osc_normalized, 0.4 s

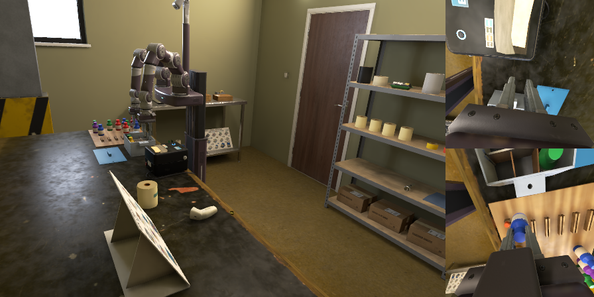R 301 -86 1020, 0 0 -100, 100 -1 0, 25. L 358 396 1082, 0 0 -100, 100 -1 0, 22. Base. Camera 833 2115 1622, -48 -81 -33, -87 49 5

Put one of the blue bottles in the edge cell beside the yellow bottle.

[0.107, 0.286, 0.311, 0.000, 0.000, 0.000, 1.00, -0.001, -0.002, 0.001, 0.000, 0.000, 0.000, 0.53, 0.000, 0.000, 0.000]
